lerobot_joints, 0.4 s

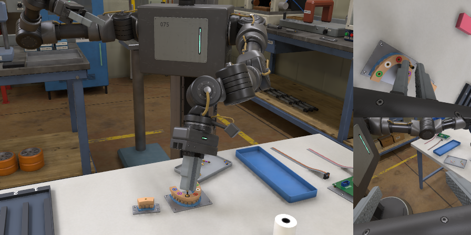R joints 75 64 -26 123 -65 51 -97, 378 -227 340, -8 90 -42, 99 13 10, 110. L joints 73 8 -23 36 -59 -64 130, 810 212 53, 49 -3 -87, 75 -49 44, 13. Torso joints 608. Camera 1464 377 480, -89 -26 -37, -28 96 0
{"right_j1.pos": 75.1, "right_j2.pos": 63.5, "right_j3.pos": -25.7, "right_j4.pos": 122.5, "right_j5.pos": -65.5, "right_j6.pos": 50.8, "right_j7.pos": -97.2, "right_grip.pos": 100, "left_j1.pos": 73.2, "left_j2.pos": 7.8, "left_j3.pos": -22.9, "left_j4.pos": 36.4, "left_j5.pos": -59.3, "left_j6.pos": -63.6, "left_j7.pos": 129.6, "left_grip.pos": 11, "t1.pos": 607.5}

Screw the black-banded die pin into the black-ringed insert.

{"right_j1.pos": 75.1, "right_j2.pos": 63.5, "right_j3.pos": -25.7, "right_j4.pos": 122.5, "right_j5.pos": -65.5, "right_j6.pos": 50.8, "right_j7.pos": -97.3, "right_grip.pos": 100, "left_j1.pos": 72.2, "left_j2.pos": 7.5, "left_j3.pos": -20.6, "left_j4.pos": 37.4, "left_j5.pos": -58.2, "left_j6.pos": -65.2, "left_j7.pos": 135.1, "left_grip.pos": 5, "t1.pos": 607.6}
